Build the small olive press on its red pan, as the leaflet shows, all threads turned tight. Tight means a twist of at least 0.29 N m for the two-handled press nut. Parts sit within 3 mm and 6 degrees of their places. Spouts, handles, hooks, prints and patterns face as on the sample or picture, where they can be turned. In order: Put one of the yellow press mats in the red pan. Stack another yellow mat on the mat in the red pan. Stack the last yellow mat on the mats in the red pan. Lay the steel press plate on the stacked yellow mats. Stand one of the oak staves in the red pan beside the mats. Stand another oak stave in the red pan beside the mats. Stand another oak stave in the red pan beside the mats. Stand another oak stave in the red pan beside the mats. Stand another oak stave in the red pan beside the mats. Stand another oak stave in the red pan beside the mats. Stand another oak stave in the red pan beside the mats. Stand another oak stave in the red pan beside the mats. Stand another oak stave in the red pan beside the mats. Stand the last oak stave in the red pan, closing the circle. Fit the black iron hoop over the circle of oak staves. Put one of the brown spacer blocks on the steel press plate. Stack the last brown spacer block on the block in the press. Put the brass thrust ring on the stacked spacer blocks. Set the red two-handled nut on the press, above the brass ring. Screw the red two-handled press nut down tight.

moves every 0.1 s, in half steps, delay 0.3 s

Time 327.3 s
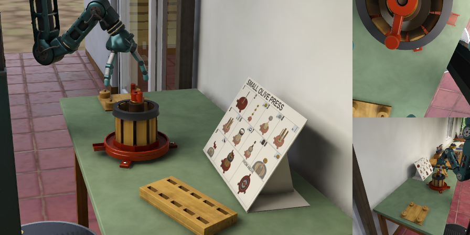C521 R455624670500600499400500491148t500415653i573542652m427542652e388606687

R505530546501482498500
R504516525501490498500
hold
R500500500502500501500
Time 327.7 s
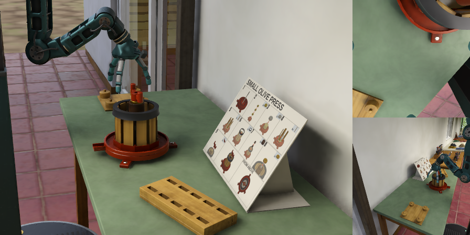C521 R456633687499600499405499469148t500415653i573542652m427542652e381605687

hold
hold
R501522498
R501542496501500498500
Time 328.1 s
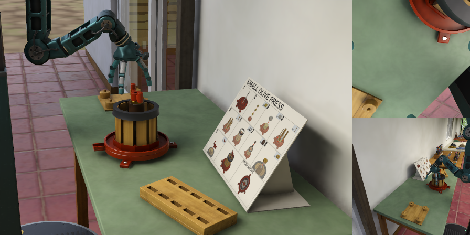C521 R457636691500600499407500463148t500415653i573542652m427542652e380605687

R500536494
R502518494
R504508493
R507502492
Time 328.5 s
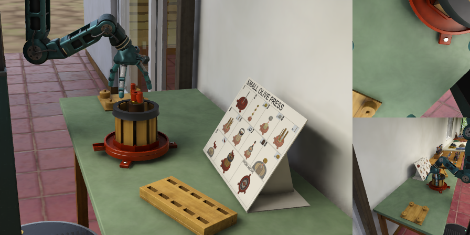C521 R457639691500600500407500463148t500415653i573542652m427542652e379605687

R507500492
R507500492
hold
hold
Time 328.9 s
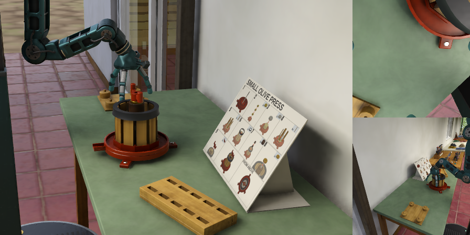C521 R458643689500600500407500463148t500415653i573542652m427542652e378605688

hold
R497488503
R493476508
R492474510
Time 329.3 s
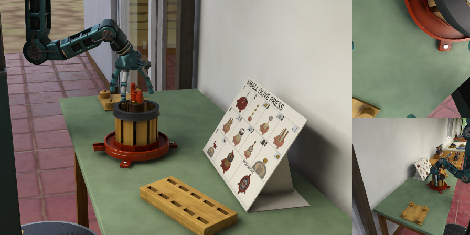C521 R459643688500600500407500463148t500415653i573542652m427542652e379605688

R493478508
R496488505
R499496502
hold
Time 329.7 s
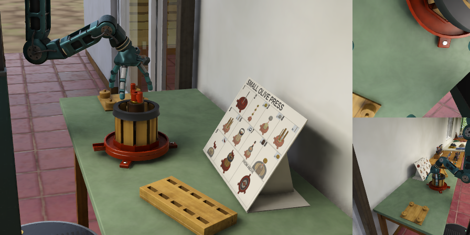C521 R458639690501600500407500463148t500415653i573542652m427542652e379605688

hold
hold
R498482480
R496460461501502498500
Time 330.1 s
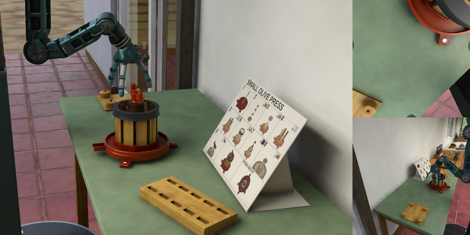C521 R457638690501600500407500463148t500415653i573542652m427542652e380605687

R500444443499504496500
R508434433497502495500
R518430428496500494500
R527432427494500492500
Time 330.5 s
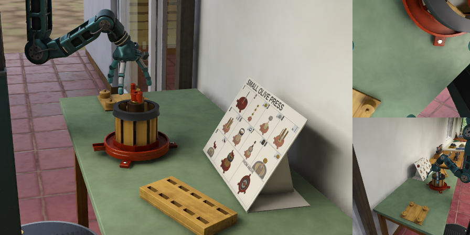C521 R457633686501600500407501463148t500415653i573542652m427542652e381605688

R529432427495500490500
R528432429494498487500
R528432431491498484500
R524434434489500482500
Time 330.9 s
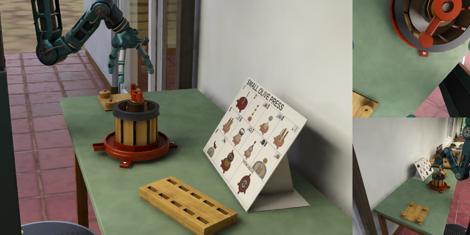C521 R460620673506600498407505464148t500415653i573542652m427542652e394605684

R518448447491500482500
R512464464492498487500
R508482484
R503494497499500497500
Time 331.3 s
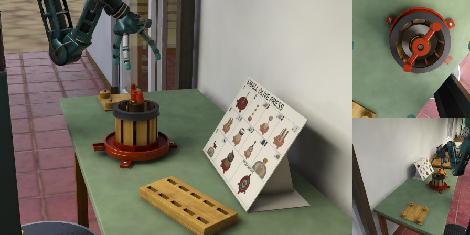C521 R467604655519598492408515463148t500415653i573542652m427542652e406603675

hold
hold
hold
hold
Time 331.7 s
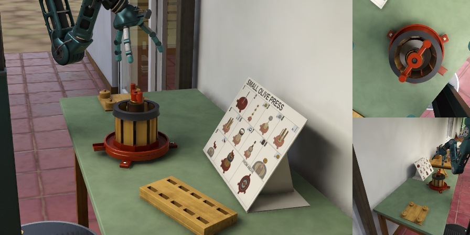C521 R469599650525596489410519461148t500415653i573542652m427542652e409602671

hold
hold
R500500500
hold
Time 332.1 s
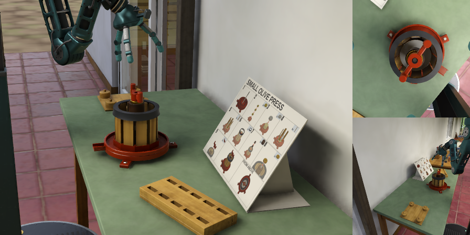C521 R469599650525596489410519462148t500415653i573542652m427542652e409602671

hold
hold
hold
hold
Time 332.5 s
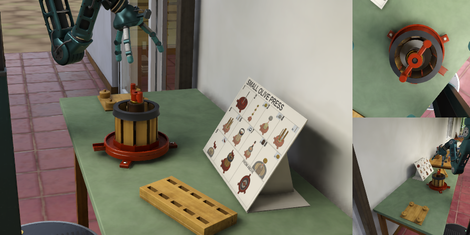C521 R469599650525596489410519462148t500415653i573542652m427542652e409602671

done
